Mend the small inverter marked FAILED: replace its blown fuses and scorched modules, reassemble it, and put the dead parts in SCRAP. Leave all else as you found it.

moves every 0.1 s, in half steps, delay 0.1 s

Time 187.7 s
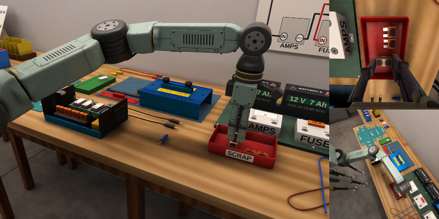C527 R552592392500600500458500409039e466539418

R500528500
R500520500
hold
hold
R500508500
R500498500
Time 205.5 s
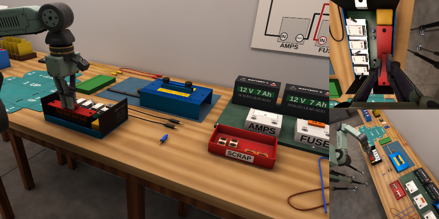C527 R430585420500600500456500410011e341539419

R500502500500500500515
hold
hold
hold
R500494500
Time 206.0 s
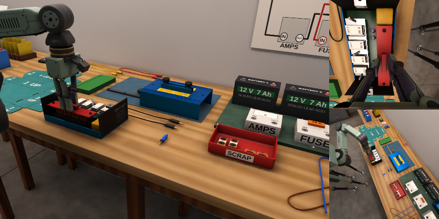C527 R430585420500600500456500410026e341539419

R500466500
R504440509
R522450544
R543476583
R555494606
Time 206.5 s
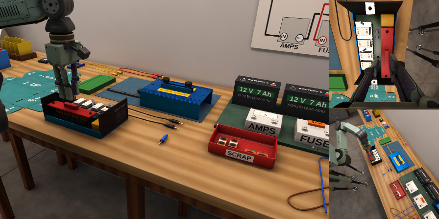C527 R433576427500600500456500410026e347534423

R557498610
R558500613
R558502613
R558502613
R558504613
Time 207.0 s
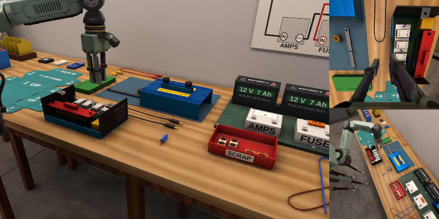C527 R448575454500600499456499410026e362534433

R556522607
R552544600
R535564569503500499503
R519570538
R508546514
